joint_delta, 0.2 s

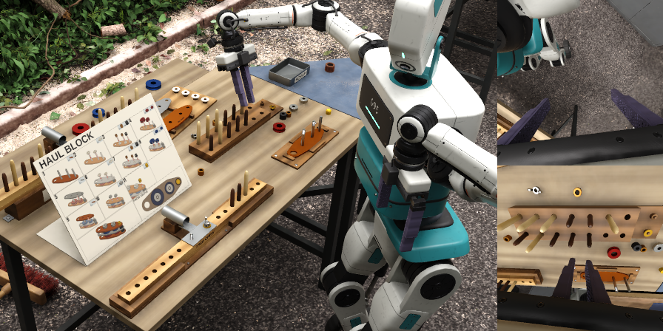R joints 71 83 -73 81 -72 101 56, 348 -491 137, -21 34 -92, -84 -54 -1, 22. L joints 30 110 12 140 -44 102 -129, 204 312 322, 0 0 -100, 0 100 0, 128. Torso joints 376. Base. Camera 783 1318 1319, -19 -77 -61, -98 21 5

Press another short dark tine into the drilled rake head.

R497500502456497512479500 B500500500
